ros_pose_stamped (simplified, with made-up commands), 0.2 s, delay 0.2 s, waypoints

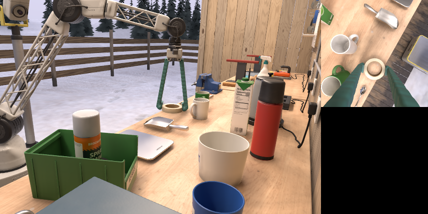R 793 521 24, 0 0 -100, -92 -39 0, 110. Camera 1369 -593 385, -48 83 -28, 86 51 3
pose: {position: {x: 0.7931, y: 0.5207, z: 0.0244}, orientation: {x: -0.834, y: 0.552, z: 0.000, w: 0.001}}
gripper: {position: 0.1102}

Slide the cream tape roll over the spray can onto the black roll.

pose: {position: {x: 0.7932, y: 0.5205, z: 0.0744}, orientation: {x: -0.834, y: 0.552, z: 0.002, w: 0.001}}
gripper: {position: 0.0969}
